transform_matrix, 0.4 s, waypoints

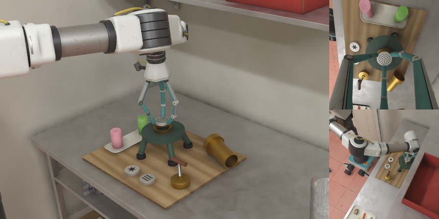R 613 -32 137, -1 0 -100, 95 -31 0, 43, tips 0 -26 199, 24 14 199, -25 14 199. Camera -252 -1180 873, 55 71 -44, 77 -64 -8
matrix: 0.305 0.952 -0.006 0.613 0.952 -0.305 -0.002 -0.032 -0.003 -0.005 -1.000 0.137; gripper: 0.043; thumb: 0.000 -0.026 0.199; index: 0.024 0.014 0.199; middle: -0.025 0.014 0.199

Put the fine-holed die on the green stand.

matrix: 0.305 0.952 -0.003 0.614 0.952 -0.305 -0.004 -0.032 -0.005 -0.001 -1.000 0.133; gripper: 0.028; thumb: 0.000 -0.018 0.197; index: 0.011 0.007 0.196; middle: -0.011 0.008 0.195
